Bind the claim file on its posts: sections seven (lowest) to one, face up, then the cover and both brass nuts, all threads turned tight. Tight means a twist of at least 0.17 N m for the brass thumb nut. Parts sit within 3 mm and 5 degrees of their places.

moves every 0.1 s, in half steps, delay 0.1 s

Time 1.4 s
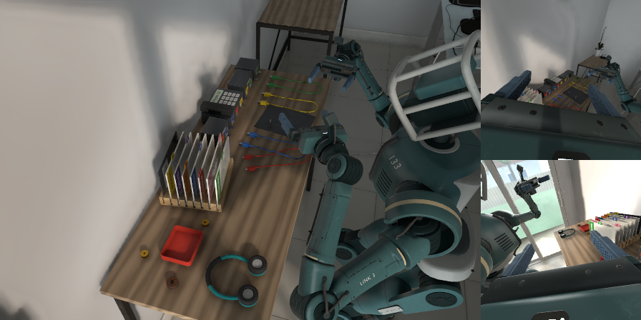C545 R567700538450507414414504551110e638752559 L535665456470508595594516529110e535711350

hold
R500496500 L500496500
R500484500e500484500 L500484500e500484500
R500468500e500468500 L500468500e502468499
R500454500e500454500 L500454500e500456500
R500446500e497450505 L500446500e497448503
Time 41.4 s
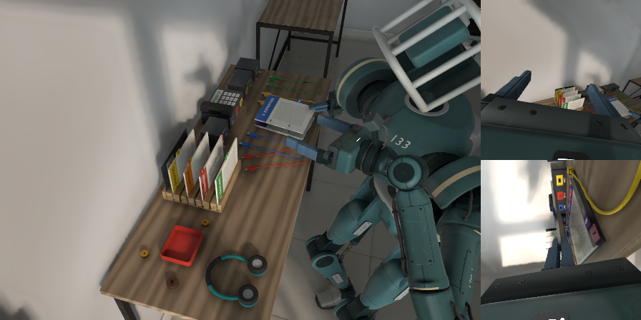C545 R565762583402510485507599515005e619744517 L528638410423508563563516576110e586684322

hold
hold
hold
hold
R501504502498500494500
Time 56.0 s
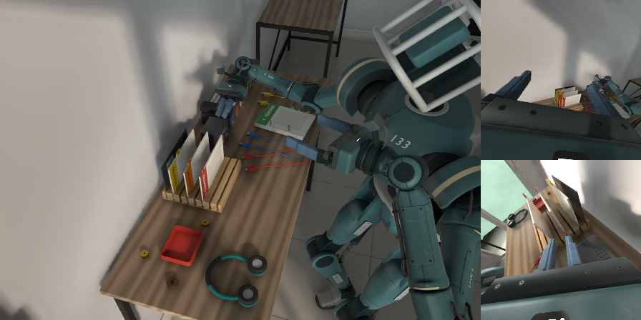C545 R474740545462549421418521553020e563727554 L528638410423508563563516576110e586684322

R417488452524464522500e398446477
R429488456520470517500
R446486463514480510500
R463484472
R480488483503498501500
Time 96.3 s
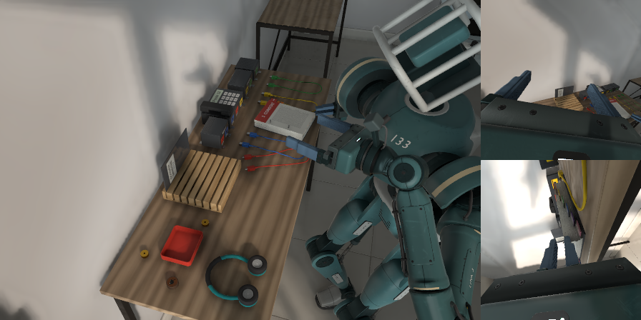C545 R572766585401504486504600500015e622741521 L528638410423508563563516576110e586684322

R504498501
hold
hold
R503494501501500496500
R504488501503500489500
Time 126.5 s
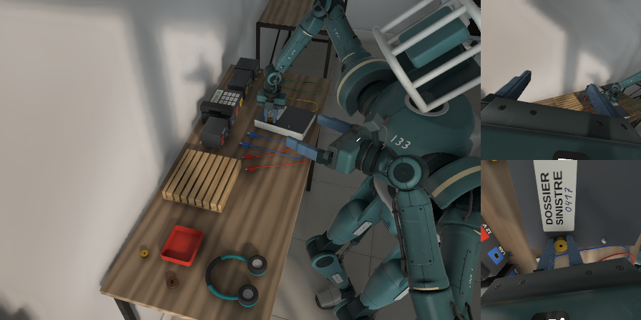C545 R525766571499600500593501463022e567649572 L528638410423508563563516576110e586684322

R501502497497620499500e488496496
R501502497497606499500
R502502499497578499500
R502502499497552499500
R502502499497542499500e468484481
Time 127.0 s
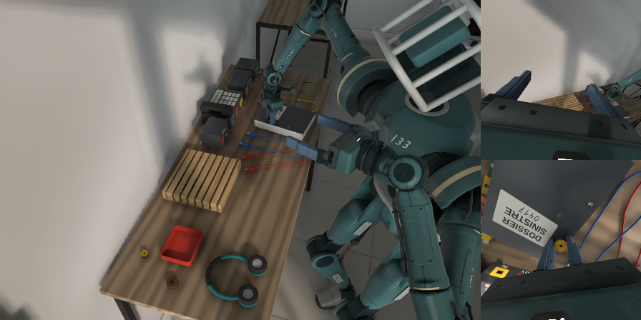C545 R525766571499600500530501405022e564647570 L528638410423508563563516576110e586684322

R502502499499542498500e447474467
R502502499499542498500
R502504499499530498500
R502504499499514498500
hold
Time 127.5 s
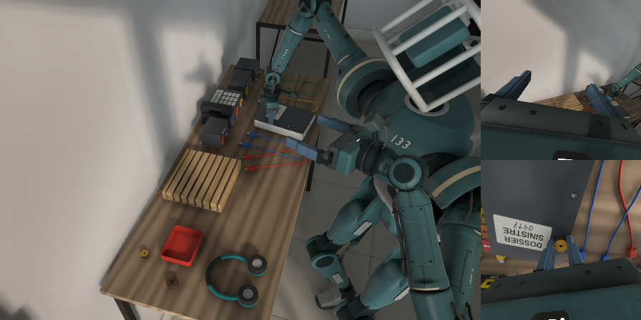C545 R525766571499600500499500400022e555642564 L529638410423508563563516576110e586684322

hold
R502504499499492498510e495500497
R502502499499476498508e492500496
R500502500500438500500e495500497
R496500501501402502500
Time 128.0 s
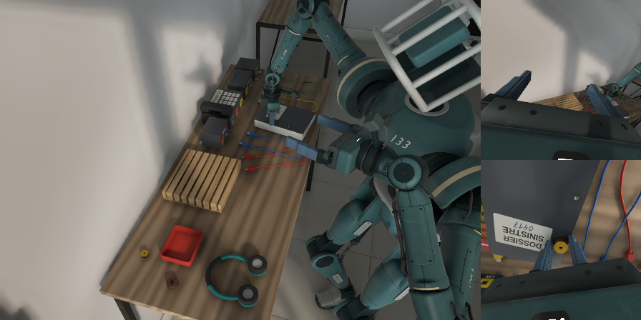C545 R525766571500600500510500400030e553642563 L528638410423508563563516576110e586684322

R498500501501384502500
R500498500500378500500
R500498500500378500500
R500500500500378500500
R500500500501378502500
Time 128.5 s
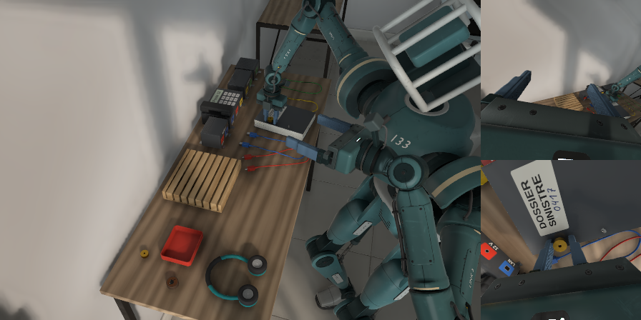C545 R525766571500600500591500458030e558644567 L528638410423508563563516576110e586684322

R500500500501378502500
R498500501501380502500
R500500500500380500500
R501500502500378500500
R500500500501378502500
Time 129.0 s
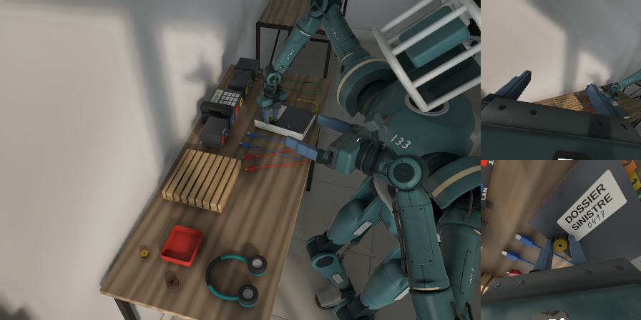C545 R525766571500600500580500560030e564647571 L528638410423508563563516576110e586684322

R500500500501378502500
R500500500500378500500
R500500500500378500500
R498500501501378502500
R500500500501378502500
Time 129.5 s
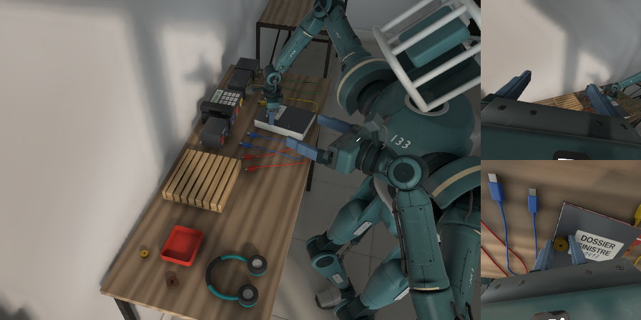C545 R525766571500600500483500599030e568650573 L528638410423508563563516576110e586684322

R500500500501380502500
R500500500500378500500
R500500500500378500500
R500500500500378500500
R500500500501378502500
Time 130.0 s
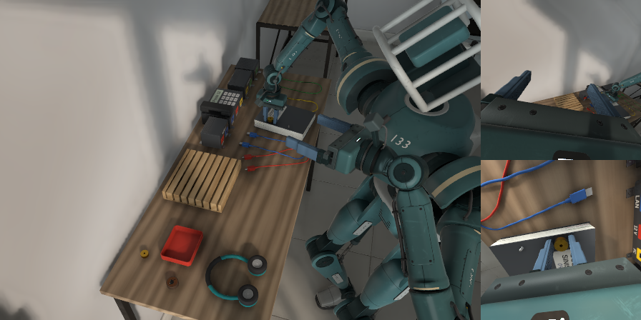C545 R525766571500600500405500532030e570652574 L528638410423508563563516576110e586684322

R500500500501378502500
R500500500500378500500
R500500500500380500500
R500500500500380500500
R500498500501378502500e515512506
